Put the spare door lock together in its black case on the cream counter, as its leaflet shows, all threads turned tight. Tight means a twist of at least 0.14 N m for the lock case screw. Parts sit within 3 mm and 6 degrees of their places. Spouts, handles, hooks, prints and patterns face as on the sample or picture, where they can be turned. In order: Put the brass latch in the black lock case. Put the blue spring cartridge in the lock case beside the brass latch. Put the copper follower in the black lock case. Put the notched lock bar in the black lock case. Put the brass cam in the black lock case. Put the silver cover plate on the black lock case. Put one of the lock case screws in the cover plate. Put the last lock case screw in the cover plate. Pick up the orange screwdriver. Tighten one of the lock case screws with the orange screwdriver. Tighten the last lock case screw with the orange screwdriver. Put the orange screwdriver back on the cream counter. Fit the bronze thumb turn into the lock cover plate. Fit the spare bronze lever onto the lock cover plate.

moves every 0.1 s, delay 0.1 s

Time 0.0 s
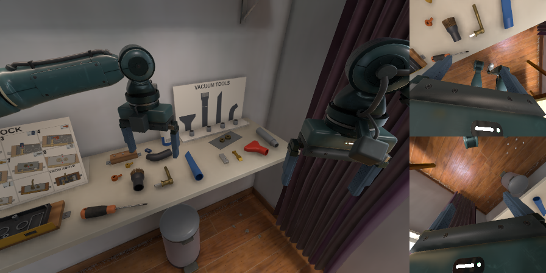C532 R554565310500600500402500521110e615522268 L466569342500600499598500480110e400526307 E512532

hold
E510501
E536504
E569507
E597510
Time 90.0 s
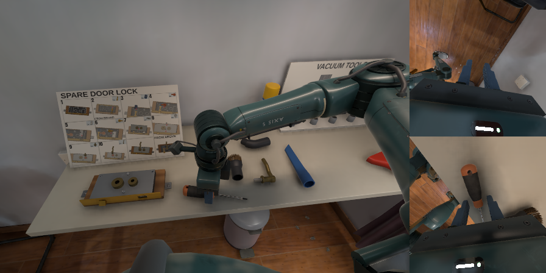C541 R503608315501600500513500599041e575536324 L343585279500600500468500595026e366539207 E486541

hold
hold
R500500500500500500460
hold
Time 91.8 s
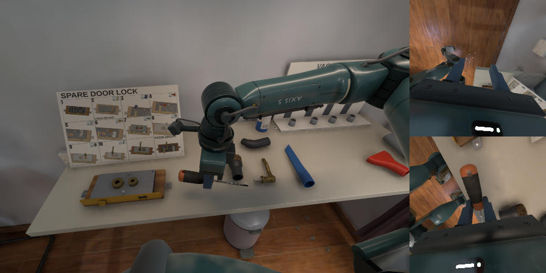C541 R500592316488599497506504600022e581530321 L368578287515599504501496600056e365538211 E486541

R479472504498491519500 L553485517507520491500
R476473505498491520500 L554484518508520491500
R475474506499491520500 L554485518509520492500
R474476506500492520500 L554485517509520492500e501492521
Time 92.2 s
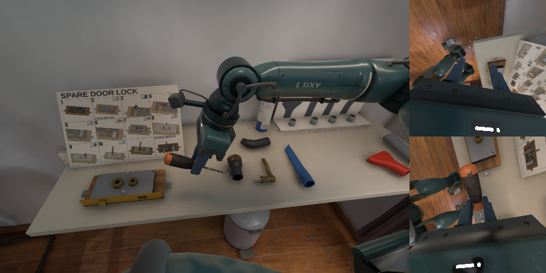C541 R492580317462592490491507599022e587532319 L390571294528596507529484594056e365537217 E486541

R473476506500493520500 L555484517510520492500e501492524
R474479506500493518500 L554483517510519492500
R480484505501495514500 L553485517511519492500
R486489503501497510500 L553484517512519492500
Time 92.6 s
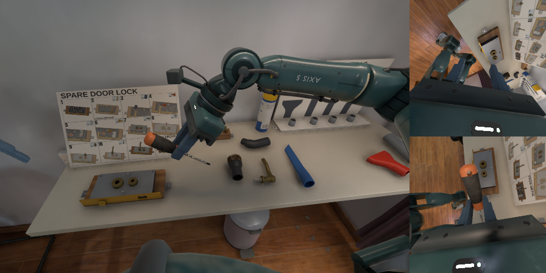C541 R481570320440578485479503598022e588536319 L413565301541591510551468580056e365535227 E486541

R494494502 L553484516513518493500
R498498501500499502500 L553483517513518493500
L554484517514518493500e508495531
L553484517514517493500
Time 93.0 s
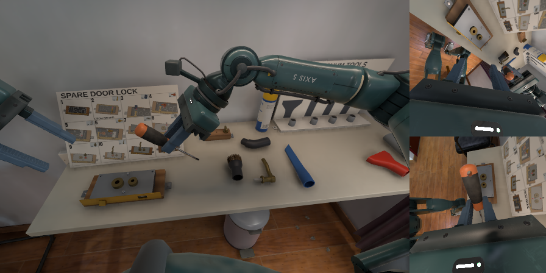C541 R477567321433573483476500597022e587538320 L435558308553584513566450556056e367534240 E486541

L551484516515516493500
L548484516514514494500
L538488512511511495500
L527492508508508497500
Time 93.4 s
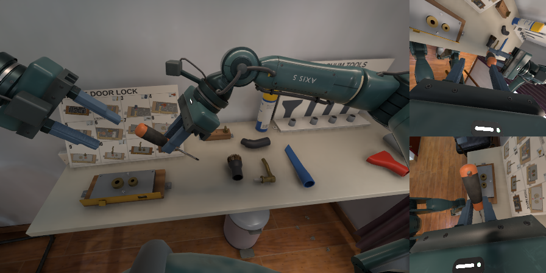C541 R477567321433573483476500597022e587538319 L456551315564575516570435528056e372533254 E486541

L513496504505504498500
L504498502
hold
hold
